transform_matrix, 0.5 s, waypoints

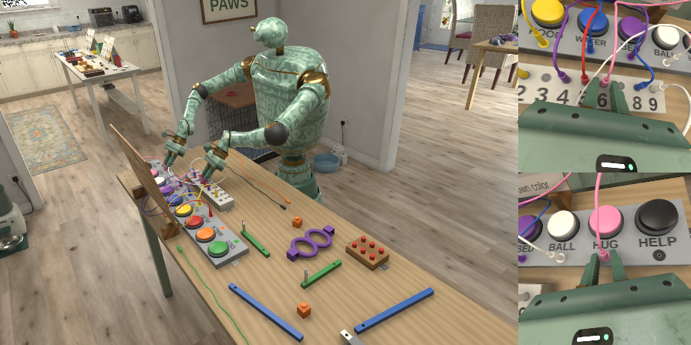R 633 -202 44, 69 13 -71, 18 -98 0, 21. L 557 48 57, 70 -6 -71, -9 -100 -1, 21. Base. Camera 1063 1287 836, -47 -73 -50, -82 57 -6
right matrix: 0.701 0.180 0.690 0.633 0.127 -0.984 0.128 -0.202 0.702 -0.002 -0.713 0.044; gripper: 0.021
left matrix: 0.711 -0.089 0.697 0.557 -0.068 -0.996 -0.058 0.048 0.700 -0.006 -0.714 0.057; gripper: 0.021
base: 0.000 0.000 0.000

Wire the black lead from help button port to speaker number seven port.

right matrix: 0.728 0.232 0.645 0.584 0.202 -0.972 0.122 -0.212 0.655 0.042 -0.755 0.108
left matrix: 0.748 -0.144 0.648 0.510 -0.146 -0.988 -0.052 0.066 0.648 -0.055 -0.760 0.120
